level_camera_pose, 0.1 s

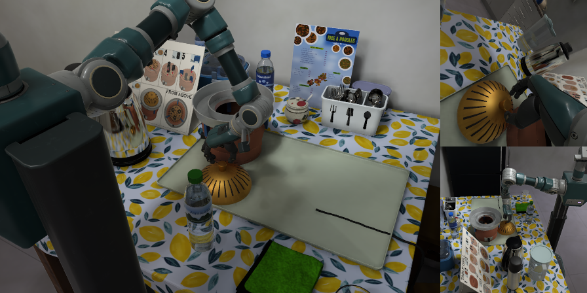R -28 734 906, 4 97 22, -98 0 19, 38, tips 15 20 124, 24 73 125, 7 74 125, -10 40 66, -22 39 59. Base. Camera 845, -3 60 80, 100 4 0
R493683476504597522402500519038t500500500i500500500m500500500r500500500l500500500 B500500500

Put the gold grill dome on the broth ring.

R493687476504597522402500519036t500502500i500497500m500498500
